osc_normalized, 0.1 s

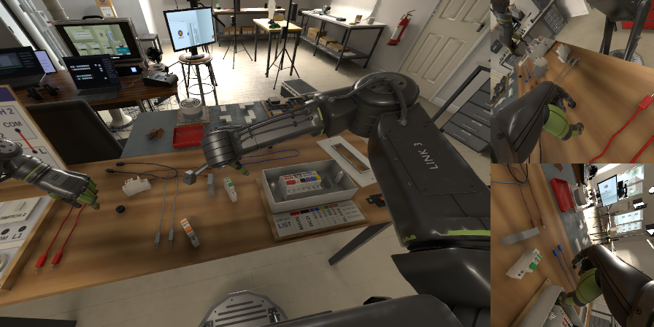R 490 -59 150, 12 -49 -86, 97 25 -1, 43, tips 15 7 124, 16 86 125, 7 43 74, -10 40 66, -21 39 60. L 456 431 76, 0 1 -100, 25 97 1, 28, tips 15 -17 124, 15 -77 125, 6 -44 74, -10 -40 66, -21 -39 60. Camera 103 -10 562, 68 -11 -73, -16 -99 0

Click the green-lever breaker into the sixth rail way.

[-0.017, 0.102, -0.036, -0.005, -0.001, 0.021, 0.10, 0.000, 0.000, 0.000, 0.000, 0.000, 0.000, 0.000, 0.000, 0.000, 0.000, 0.000, 0.000, 0.000, 0.000, 0.000, 0.000, 0.000, 0.000, 0.000, 0.000, 0.000, 0.40, 0.000, 0.000, 0.000, 0.000, 0.000, 0.000, 0.000, 0.000, 0.000, 0.000, 0.000, 0.000, 0.000, 0.000, 0.000]
